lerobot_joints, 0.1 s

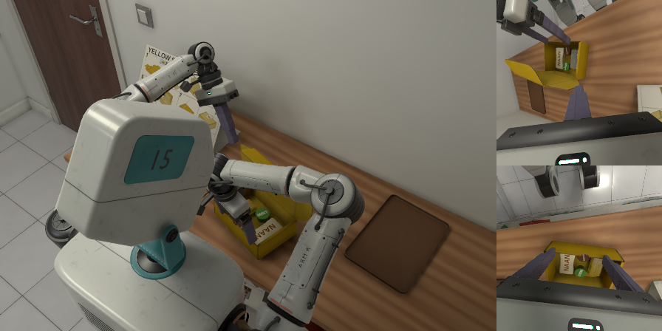R joints 118 1 -105 103 -76 77 -64, 376 41 78, 21 -7 -98, 32 95 0, 118. L joints 101 30 -89 45 -54 101 -161, 565 187 172, -17 -52 -84, 1 85 -53, 0. Torso joints 222. Base. Camera -214 -386 1064, 58 38 -72, 56 -83 0
{"right_j1.pos": 118.3, "right_j2.pos": 1.5, "right_j3.pos": -104.6, "right_j4.pos": 103.3, "right_j5.pos": -76.0, "right_j6.pos": 76.7, "right_j7.pos": -64.5, "right_grip.pos": 92, "left_j1.pos": 101.2, "left_j2.pos": 30.3, "left_j3.pos": -89.2, "left_j4.pos": 45.3, "left_j5.pos": -53.6, "left_j6.pos": 101.2, "left_j7.pos": -161.0, "left_grip.pos": 0, "t1.pos": 221.8, "forward.pos": 0.0, "left.pos": 0.0, "turn_left.pos": 0.0}

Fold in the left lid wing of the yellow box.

{"right_j1.pos": 117.1, "right_j2.pos": 1.3, "right_j3.pos": -105.7, "right_j4.pos": 103.2, "right_j5.pos": -76.6, "right_j6.pos": 75.7, "right_j7.pos": -64.5, "right_grip.pos": 92, "left_j1.pos": 98.7, "left_j2.pos": 28.7, "left_j3.pos": -89.5, "left_j4.pos": 44.0, "left_j5.pos": -54.7, "left_j6.pos": 98.7, "left_j7.pos": -162.4, "left_grip.pos": 0, "t1.pos": 220.9, "forward.pos": 0.0, "left.pos": 0.0, "turn_left.pos": 0.0}
